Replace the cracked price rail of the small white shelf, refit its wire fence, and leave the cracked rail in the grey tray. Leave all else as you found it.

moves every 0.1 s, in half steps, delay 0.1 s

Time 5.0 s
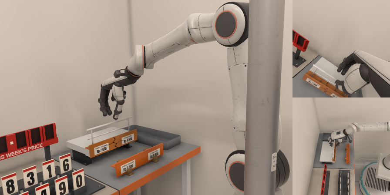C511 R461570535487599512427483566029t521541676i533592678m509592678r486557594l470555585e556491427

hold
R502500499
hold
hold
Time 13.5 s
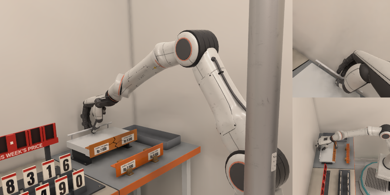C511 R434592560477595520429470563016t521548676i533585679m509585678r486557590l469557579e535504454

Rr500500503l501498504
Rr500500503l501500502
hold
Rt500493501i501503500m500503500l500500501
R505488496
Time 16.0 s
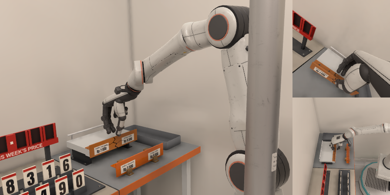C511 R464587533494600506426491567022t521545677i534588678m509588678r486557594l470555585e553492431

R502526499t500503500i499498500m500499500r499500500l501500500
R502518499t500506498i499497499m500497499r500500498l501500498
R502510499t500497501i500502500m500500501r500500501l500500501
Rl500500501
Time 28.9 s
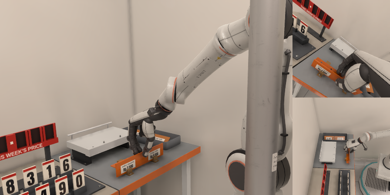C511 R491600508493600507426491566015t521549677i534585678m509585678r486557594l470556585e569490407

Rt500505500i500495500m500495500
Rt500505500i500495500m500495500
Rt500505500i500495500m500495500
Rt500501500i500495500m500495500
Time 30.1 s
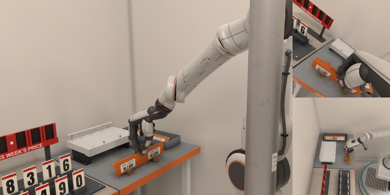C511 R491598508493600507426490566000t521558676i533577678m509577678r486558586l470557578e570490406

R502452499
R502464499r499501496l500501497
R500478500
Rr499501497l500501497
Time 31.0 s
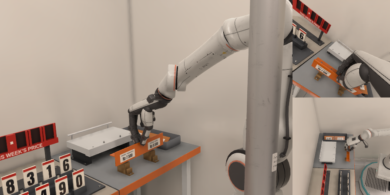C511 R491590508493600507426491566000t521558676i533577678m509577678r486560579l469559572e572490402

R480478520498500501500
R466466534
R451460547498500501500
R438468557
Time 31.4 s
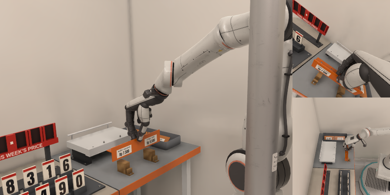C511 R487586512493600506426491566000t521558676i533577678m509577678r486560579l469559572e570490406

R431482564
R426492568
R429500565
R449518545
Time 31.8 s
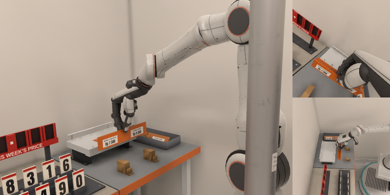C511 R470581527494600504426492567000t521558676i533577678m509577678r486560579l469559572e557490426

R469532529
R489530512503500503500
R498520501
R503508497
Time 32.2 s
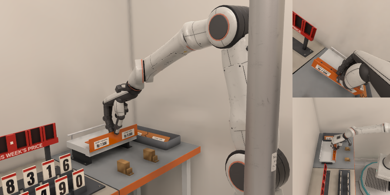C511 R464587532493600504426492566000t521558676i533577678m509577678r486560579l469559572e553492431

hold
hold
hold
hold
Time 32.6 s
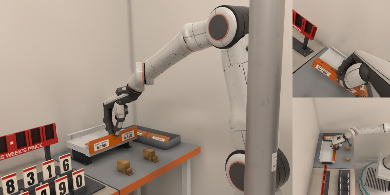C511 R464588532492600505426491566000t521557676i533577678m509577678r486560579l469559572e553492431

hold
Rt502526490
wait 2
R501504502
R500510503501498502500
R501512502
R503512500
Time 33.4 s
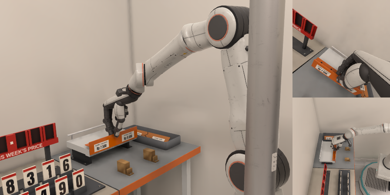C511 R464590533492600506425490566000t521557676i533577678m509577678r486560579l469559572e552492432

R503510500
R502508499
R502504499
hold
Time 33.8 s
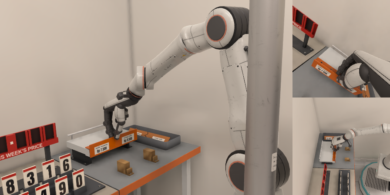C511 R464592533492600506425490566000t521557676i533577678m509577677r486560579l469559572e552492433

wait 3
Rt501514496i499494498m499494497
Rt500499500i500499500m500499500
R502500499i500501500m500501500
Rt500499500i500502500m500502500
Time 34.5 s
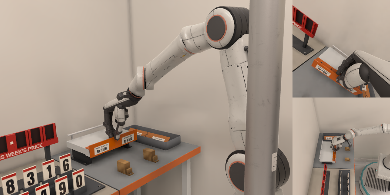C511 R464592533492599506425490566001t521555677i534578678m509577678r486560579l469559572e552492433

Rt500499500i500502500m500502500
Rt500498500i500503500m500503500
Rt500493500i500506500m500506500r500500504l501498505
Ri500505500m500505500r500498505l500498505
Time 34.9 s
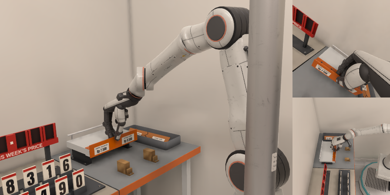C511 R464592533492600506425490566008t521552677i533582678m509582678r486560580l469559573e552492433

Rt500496500i500502500r500497510l501498508
Rr500498507
R502488499t500496500i500503500m500504500r500500505l500500504
R502470499r500500503l500500502
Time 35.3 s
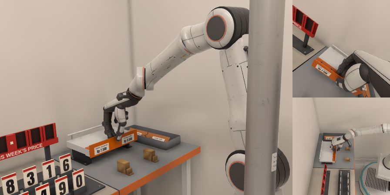C511 R464592533492600506425490566016t521547677i533585678m509586678r486558590l469557581e552492433

R491454508501500502500i500503500r500500503l500500502
R474448525505500503500
R452460543508502506500r500500502l501499502
R435476560509502511500
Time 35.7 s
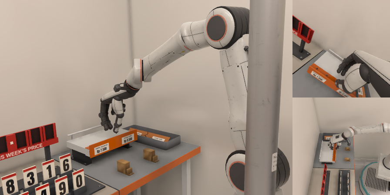C511 R458582538489599509426486566022t521545677i533588678m509589678r486558593l469556584e550493434

R425486569510500512500
R420488573513500512500
R428496566513502512500
R440508553510502512500
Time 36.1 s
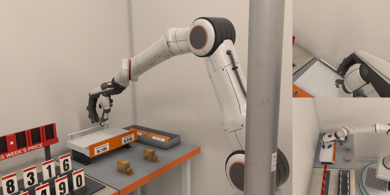C511 R443580552483597515427477565022t521544677i533588678m509589678r486557594l470555584e543497443

R460516534
R480518517
R494512505
R500506500
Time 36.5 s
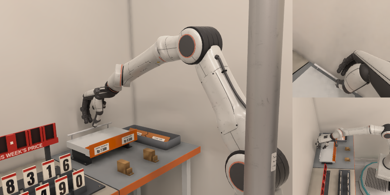C511 R435584559480596518428473564022t521544677i533588678m509589678r486557594l470555584e536502451

R502500499503500503500
hold
hold
R502496499
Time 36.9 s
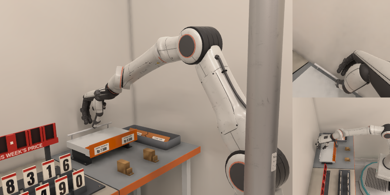C511 R435584559479596519429471564022t521544677i533588678m509589678r486557594l470555584e537502451

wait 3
R501508502t501503500i500499500m500499500
R500518503500502500500t501508498i500497499m499497499r500500498l500500498
R497524505t500503499i500499499m500499499r499500500l501500500
R495522504t500498500i500500501m500499500l500500501
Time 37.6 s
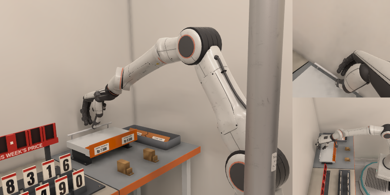C511 R434587559479596519429472565015t522550676i533586677m509587677r486557593l470555583e535503452

R498518504502500499500i500501501r500500501
R500510503t500498501
hold
hold
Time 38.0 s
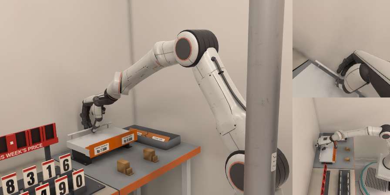C511 R434591560479596519429472564019t521546677i533587678m509587678r486557594l469555585e534504453

R502498499t500503500i500497500m500498500
Rt500506500i500495500m500495500
Ri500494500
Rt500505500i500494500m500495500
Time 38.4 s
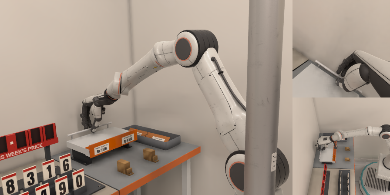C511 R433591560479596520429472564010t521551677i534582678m509582678r486557594l469555585e534504453

Rt500505500i500494500m500495500
Rt500503500i500494500m500495500
Rt500502499i500498499m500499500
Rt501513495i499494497m499496497r500500498l501500498
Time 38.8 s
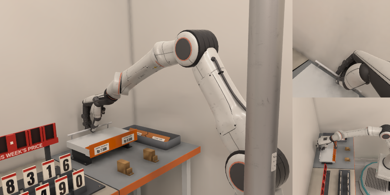C511 R434591560479596520429472564005t521552678i534578679m509578678r486557594l469555585e534504453

Rt502524491i497490495m499492495r500500496l501501496
Rt503529489i497486495m499489494r500500496
Ri497486495r500500496l501501496
Rt503527490r500500496l501501497
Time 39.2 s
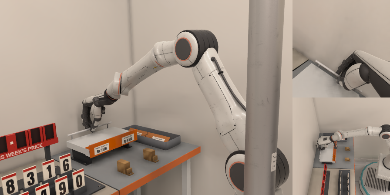C511 R433591560479596520429472564002t521555676i534578678m509579677r486557590l470556581e534504453

Rr500500496l501501497
Rr500501496l500501497
hold
R502494499r500501496l500501497
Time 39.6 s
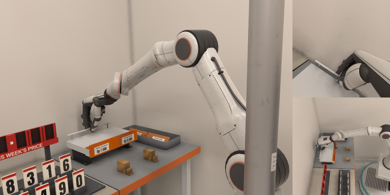C511 R433591560479596520429472564002t521555676i534578678m509579677r486558585l470558577e534504453

R502482499
R502464499i496486494r499501497l500501497
R503438497501500502500
R506420495r499502498
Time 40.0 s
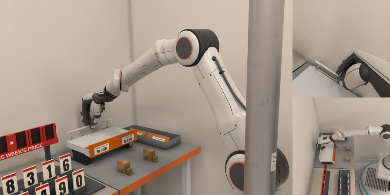C511 R433584560479596520429471564002t521555676i533578678m509579677r486559581l469559573e536503451

R511408491501500502500
R517412486500500500500
R532440473497500497500
R543474461496500495500
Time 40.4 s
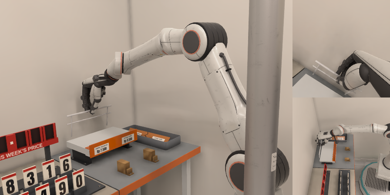C511 R437567557479596520429471565002t521555676i533578678m509579677r486560580l469559573e541499446

R535494467495500497500
R520496480
R511500491
hold
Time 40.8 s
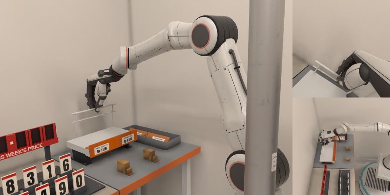C511 R442566552480596518429473565002t521555676i533578678m509579677r486560580l469559573e544496441

R503498497499500498500
R502496499
hold
hold
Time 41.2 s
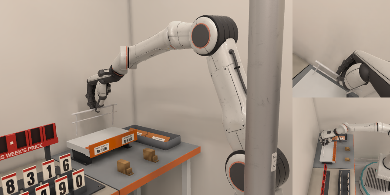C511 R442566552481597517429474566002t521555676i533578678m509579677r486560580l469559573e544496441

R515498487499500496500
R529498473495500491500
R548498454491502489500
R561502446491502489500
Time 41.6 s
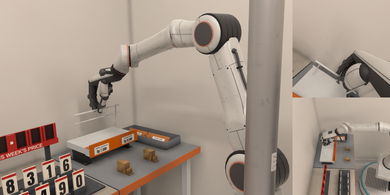C511 R448567546486598514428480567002t521555676i533578678m509579677r486560580l469559573e547494437

R564504443494500492500
R557506449496500495500
R538512468
R517514486
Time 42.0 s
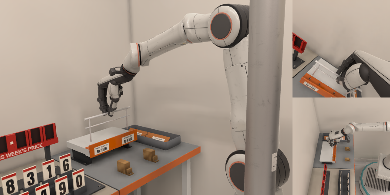C511 R459568537489599512428484568002t521555676i533578678m509579677r486560580l469559573e554491429

R506510495
hold
hold
hold
hold
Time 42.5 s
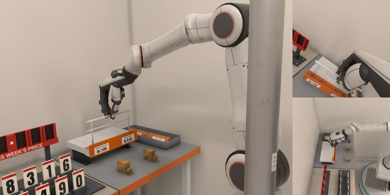C511 R460570536490599511428485568002t521555676i533578678m509579677r486560580l469559573e555491428

R503502500
R503508500497502500500
R502512499
R502514499500500500500
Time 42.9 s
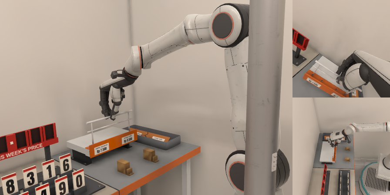C511 R460572536490599510428486568002t521555676i533578678m509579677r486560580l469559573e554491429

R502520499
R502526499
R503524497
R503518497
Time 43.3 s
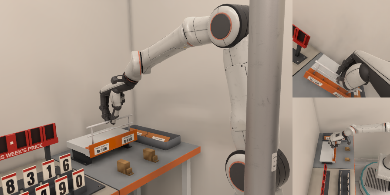C511 R460577536490599510428486568002t521555676i533578678m509579677r486560580l469559573e554491429

R502508499
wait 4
R503500500t502513495i499493497m500494497
Rt500499500i500499500m500499500
Ri500501500m500501500
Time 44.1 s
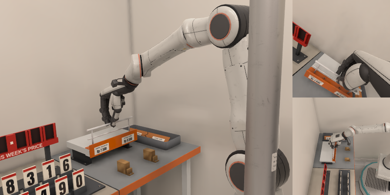C511 R460579536490599511428486568003t521554676i533578678m509579677r486560580l469559573e553492430

Rt500499500i500502500m500502500
Rt500499500i500502500m500503500
Rt500498500i500503500m500503500
Rt500496500i500505500m500504500r500499502l501498503
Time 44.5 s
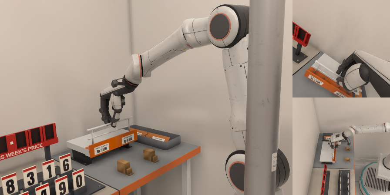C511 R460579536490599510428486568008t521552677i533581678m509582678r486560580l469559573e553492430

Rr500497509l501496505
Rr500498508l501498507
Rt501499500r500499504l500499504
R503488497t501495500i500505500m500505500r500500503l500500502
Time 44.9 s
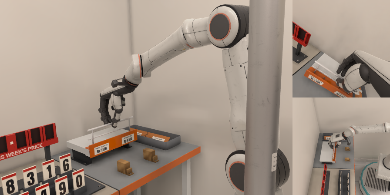C511 R460579536490599510428486568015t521548677i533585678m509585677r486558588l469556579e553492430

R505474496t500490500i500509500m500509500r500500503l501500502
R506452495503500503500t500496500i500504500m500504501r500500503l501500502
R508432491508500509500t500494500i500506500m500506501r500500503l501500502
R509414489514500514500t500495500i500505500m500505500r500500503l500500503
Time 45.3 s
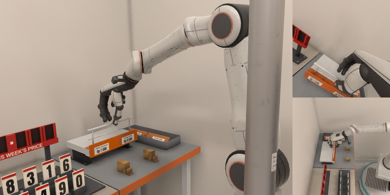C511 R461572535489599512428483568029t521541677i533592678m509592678r486557591l470556581e556491426

R512406490518500519500
R509414492518500519500
R508428494517500517500l501500501
R506450495512500514500
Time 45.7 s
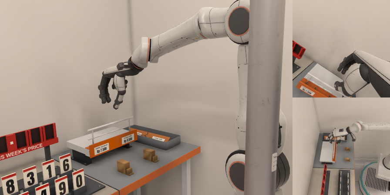C511 R462553534476594525432465564039t521536677i533597678m509597678r486557594l469556584e564489416

R506470498506500508500
R503484500503500503500
hold
R502498499
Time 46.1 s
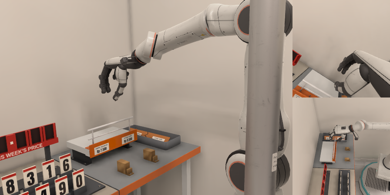C511 R462547534471591529434459563039t521536677i533597678m509597678r486557594l470556585e565489414

hold
hold
hold
hold
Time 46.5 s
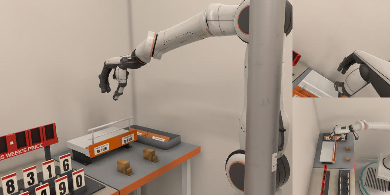C511 R462547534471591529434459563039t521536677i533597678m509597678r486557594l470556585e565489414

hold
hold
hold
hold
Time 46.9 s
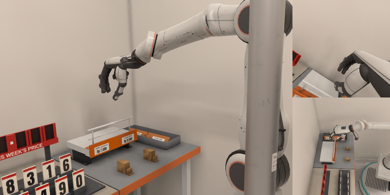C511 R462547534471591529434459563039t521536677i533597678m509597678r486557594l470556585e565489414

done
